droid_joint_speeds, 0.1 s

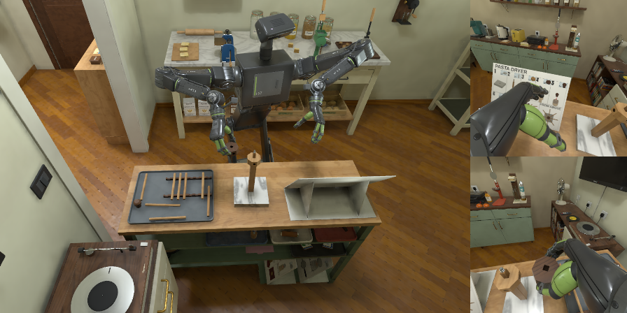R joints -26 104 36 128 65 -59 109, 472 -299 1133, 35 44 -83, 78 -63 -1, 52, tips 15 12 124, 24 79 125, 6 79 125, -11 43 56, -22 41 51. L joints -44 141 53 130 55 -46 142, 465 53 1141, 21 -62 -76, -95 -31 -1, 96, tips 15 12 123, 21 -106 124, 4 -106 125, -13 -107 122, -28 -104 102. Torso joints 456. Base. Camera 1326 -527 1999, -67 19 -72, 26 97 2

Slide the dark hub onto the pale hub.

[-0.13, 0.52, 0.18, -0.42, 0.82, 0.58, -0.72, 0.61, 0.000, 0.000, 0.000, 0.000, 0.000, 0.000, 0.000, 0.000, 0.000, 0.000, 0.000, 0.000, 0.000, 0.000, 0.000, 0.00, 0.00, 0.00, 0.00, 0.00, 0.00, 0.00, 0.00, 0.000, 0.000, 0.000, 0.000, 0.000, 0.000, 0.000, 0.000, 0.000, 0.000, 0.000, 0.000, 0.000, 0.000, 0.000, 0.000, 0.000, 0.000, 0.00]
